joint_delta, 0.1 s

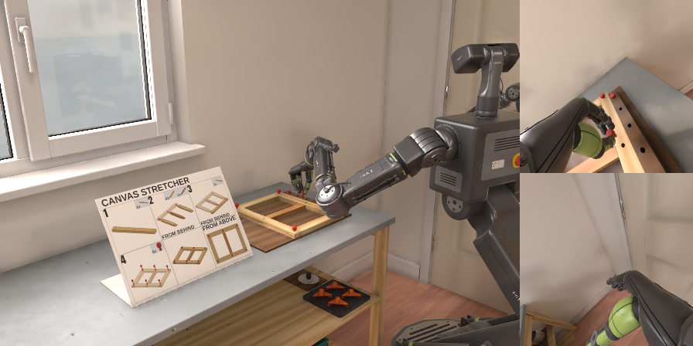R joints 10 61 32 124 78 -89 81, 418 -353 289, 35 71 -61, 80 -57 -21, 96, tips 15 -12 123, 21 106 124, 4 106 125, -13 107 122, -28 104 102. L joints 32 50 -22 105 35 -85 41, 521 363 73, 0 0 -100, -96 -29 0, 7, tips 14 -34 124, 24 -57 126, 6 -57 125, -9 -41 58, -21 -40 52. Torso joints 294. Base. Camera -1043 1278 712, 86 -41 -30, -43 -90 -2

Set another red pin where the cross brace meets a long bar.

L468513509517502513509493t503485495i498510497m500505497r499499499l500500500 B500500500
